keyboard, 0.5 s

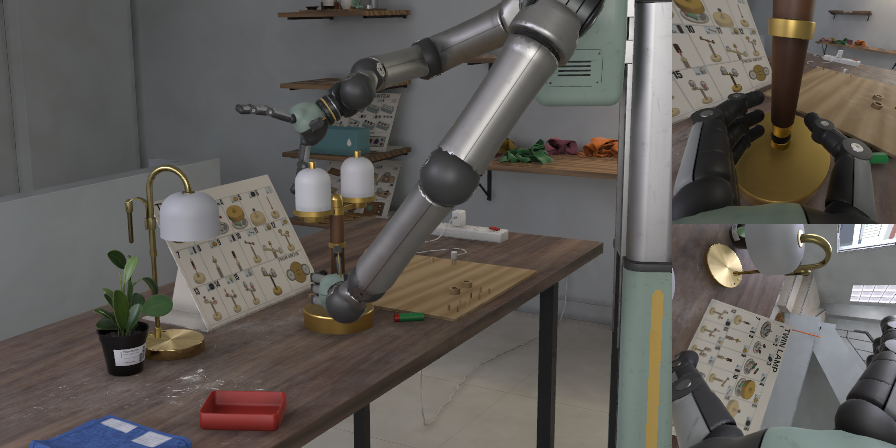R -155 279 2028, -84 51 -19, -49 -86 -12, 126, tips 0 -102 125, 23 101 130, 0 101 130, -23 101 130. L -5 561 2021, -5 12 99, 100 0 6, 46, tips 0 33 145, 23 -31 147, 0 -31 147, -23 -31 147. Base. Camera 653, 0 21 98, 100 2 0

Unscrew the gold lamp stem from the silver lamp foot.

R> d4 s10 q1 L> f2 w8 x13 thumb 0 -2 1 index 0 5 0 middle 0 4 0 ring 0 4 0
